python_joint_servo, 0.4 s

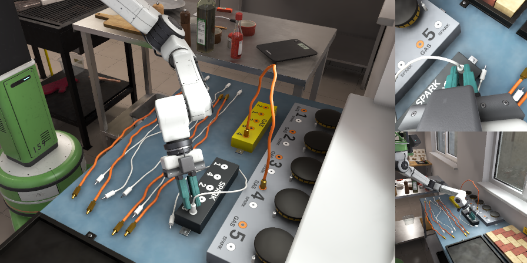R joints -36 49 90 83 -41 -47 -13, 870 -225 60, 47 -40 -79, -64 -77 0, 14. Torso joints 591. Base. Camera 1152 -726 721, -37 70 -61, 88 48 1
arm.servo_j([-0.625, 0.854, 1.579, 1.450, -0.721, -0.829, -0.224])
arm.gripper.move(0.014)
torso.move(0.591)
base.move(0.000, 0.000, 0.000)

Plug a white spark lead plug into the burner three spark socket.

arm.servo_j([-0.639, 0.858, 1.582, 1.478, -0.719, -0.848, -0.232])
arm.gripper.move(0.022)
